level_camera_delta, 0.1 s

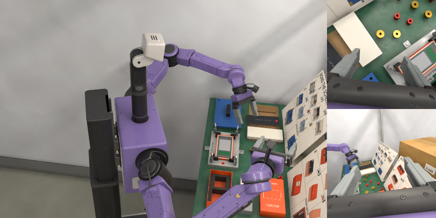R 368 903 1041, 50 7 87, 86 -15 -48, 94. L 394 1210 1587, 29 86 -41, -81 -1 -59, 90. Base. Camera 1325, 0 59 81, 100 0 0

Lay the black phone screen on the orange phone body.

R500500500 L526500526500478500500 B500500500
